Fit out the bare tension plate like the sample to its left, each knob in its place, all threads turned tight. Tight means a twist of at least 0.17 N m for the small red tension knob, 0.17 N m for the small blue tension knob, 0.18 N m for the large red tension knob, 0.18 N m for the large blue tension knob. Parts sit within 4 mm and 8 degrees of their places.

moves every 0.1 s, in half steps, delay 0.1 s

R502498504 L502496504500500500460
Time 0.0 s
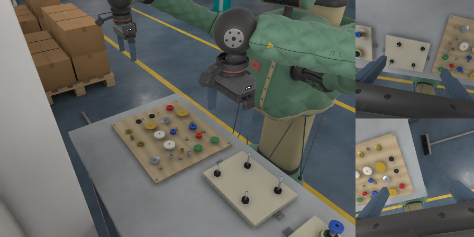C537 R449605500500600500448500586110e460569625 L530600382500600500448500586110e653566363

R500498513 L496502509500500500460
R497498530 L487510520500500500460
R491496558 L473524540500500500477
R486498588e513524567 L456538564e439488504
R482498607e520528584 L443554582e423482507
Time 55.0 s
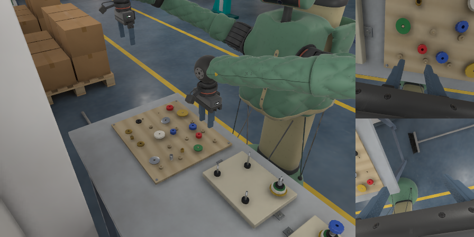C537 R442605543500600500448500586110e472583661 L520651451501600500448501586040e610563369

L422518608e354488562
L423516605e363494566
L426516606e368500572
L426516606e373506577
L429514600e385510575
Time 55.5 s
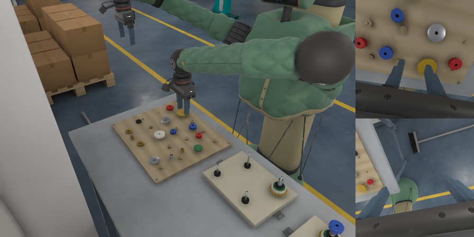C537 R442605543500600500448500586110e472583661 L499656479501600500448501586040e575560388

L437512589
L455508563
L472504538
L487498515
hold
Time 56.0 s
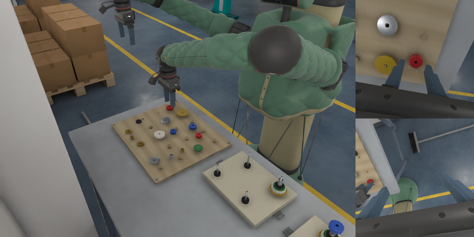C537 R442605543500600500448500585110e472582661 L488659494501600500448500586040e560561399

hold
L502498499
hold
hold
L504498498
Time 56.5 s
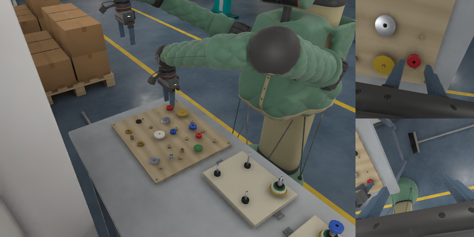C537 R442605543500600500448500586110e472582661 L488659495500600500449500586040e560562399

L504498496
hold
hold
hold
L503514501
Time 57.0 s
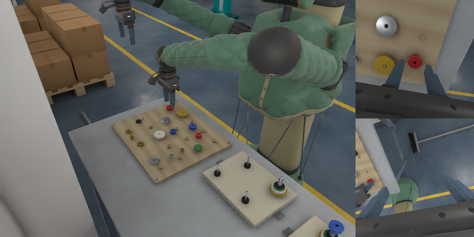C537 R442605543500600500448500586110e472582661 L488659494500600500448500586040e560562399

L503528501
L502534499e479520508
L502528499e483516506
L503516501e487514504
L504506500e488514504
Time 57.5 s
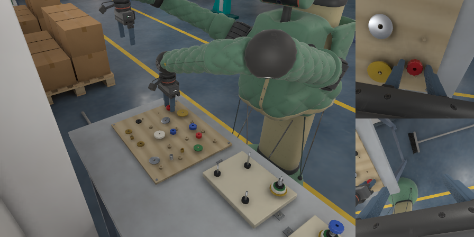C537 R442605543500600500448500586110e472582661 L488667494500600500448500586040e558564399

Le492510502
L502496499498500501479
hold
hold
hold
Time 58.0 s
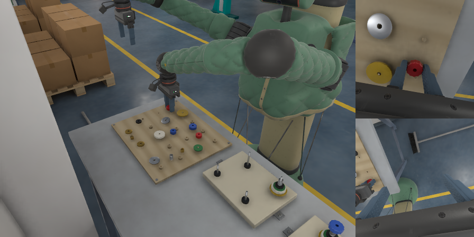C537 R442605543500600500448500586110e472582661 L488667494500600499448501586030e557564400

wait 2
L504482500
L504462498
L509434491
L518418478500496500500
L539422449501482502500e566470463
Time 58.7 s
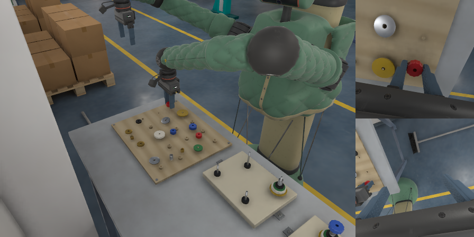C537 R442605543500600500448500585110e472582661 L489658493500600499448500586030e563559397

L560442419500470500500e589472446
L574462398502462499500e606484434
L580476391500462500500e609496432
L580484391500462500500e611504436
L582484390499462498500e619508438
